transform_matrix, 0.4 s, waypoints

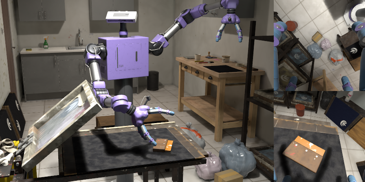R 781 -116 142, 30 78 -56, 71 -57 -41, 195, tips 0 -133 163, 133 0 164, 0 133 164, -133 0 164. L 433 662 578, 0 0 -100, 0 -100 0, 195, tips 0 110 179, 110 0 179, 0 -110 179, -110 0 179. Camera 2273 -979 795, -87 42 -25, 44 90 -1
right matrix: 0.636 0.712 0.296 0.781 0.275 -0.568 0.776 -0.116 0.721 -0.412 -0.557 0.142; gripper: 0.195; thumb: 0.000 -0.133 0.163; index: 0.133 0.000 0.164; middle: 0.000 0.133 0.164; ring: -0.133 0.000 0.164
left matrix: 1.000 0.000 -0.001 0.433 0.000 -1.000 0.001 0.662 -0.001 -0.001 -1.000 0.578; gripper: 0.195; thumb: 0.000 0.110 0.179; index: 0.110 0.000 0.179; middle: 0.000 -0.110 0.179; ring: -0.110 0.000 0.179

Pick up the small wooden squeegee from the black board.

right matrix: 0.641 0.757 0.128 0.779 0.638 -0.618 0.459 -0.101 0.426 -0.212 -0.879 0.112; thumb: 0.000 -0.133 0.162; middle: 0.000 0.134 0.163; ring: -0.134 0.000 0.164
left matrix: 1.000 -0.001 0.000 0.432 -0.001 -1.000 0.000 0.662 0.000 0.000 -1.000 0.578
